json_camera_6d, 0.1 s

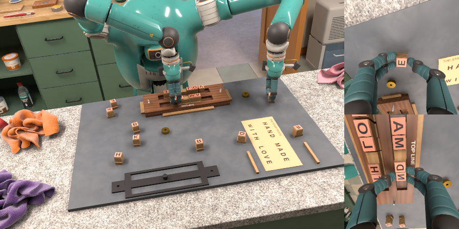R 9 -61 1235, 9 81 58, 14 57 -81, 19, tips 0 -20 145, 12 16 147, -12 17 147. L 362 -73 1226, 9 80 59, -17 60 -78, 22, tips 0 20 145, 12 -19 147, -12 -19 146. Base. Camera 1605, -9 -80 -60
{"right": {"position": [0.009, -0.061, 1.235], "rotation": [0.986, -0.155, 0.059, 0.138, 0.570, -0.810], "gripper": 0.019, "thumb": [0.000, -0.020, 0.145], "index": [0.012, 0.016, 0.147], "middle": [-0.012, 0.017, 0.147]}, "left": {"position": [0.362, -0.073, 1.226], "rotation": [0.981, 0.033, -0.191, -0.173, 0.597, -0.783], "gripper": 0.022, "thumb": [0.000, 0.020, 0.145], "index": [0.012, -0.019, 0.147], "middle": [-0.012, -0.019, 0.146]}, "base": [0.000, 0.000, 0.000]}

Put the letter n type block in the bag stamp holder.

{"right": {"position": [0.009, -0.061, 1.235], "rotation": [0.986, -0.156, 0.059, 0.138, 0.570, -0.810], "gripper": 0.026, "thumb": [0.000, -0.024, 0.145], "index": [0.012, 0.020, 0.147], "middle": [-0.012, 0.021, 0.147]}, "left": {"position": [0.362, -0.073, 1.225], "rotation": [0.981, 0.033, -0.191, -0.173, 0.596, -0.784], "gripper": 0.014, "thumb": [0.000, 0.016, 0.145], "index": [0.012, -0.014, 0.147], "middle": [-0.012, -0.014, 0.146]}, "base": [0.000, 0.000, 0.000]}
